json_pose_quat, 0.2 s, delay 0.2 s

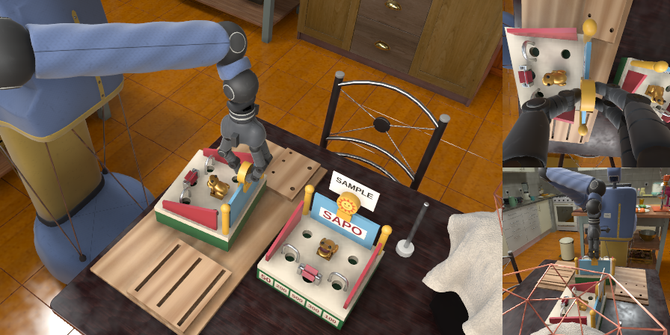R 794 -46 218, 6 1 -100, 99 13 7, 14, tips 0 -18 176, 15 19 178, -15 19 178. Base. Camera 1229 -756 1139, -34 58 -74, 84 54 3
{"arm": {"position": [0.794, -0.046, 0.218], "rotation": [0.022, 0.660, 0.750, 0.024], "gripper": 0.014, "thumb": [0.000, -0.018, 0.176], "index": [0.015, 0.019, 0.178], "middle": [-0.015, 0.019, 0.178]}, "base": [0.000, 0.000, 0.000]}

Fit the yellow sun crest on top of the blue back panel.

{"arm": {"position": [0.794, -0.046, 0.216], "gripper": 0.000, "thumb": [0.000, 0.003, 0.166], "index": [0.015, 0.003, 0.171], "middle": [-0.015, 0.003, 0.172]}}
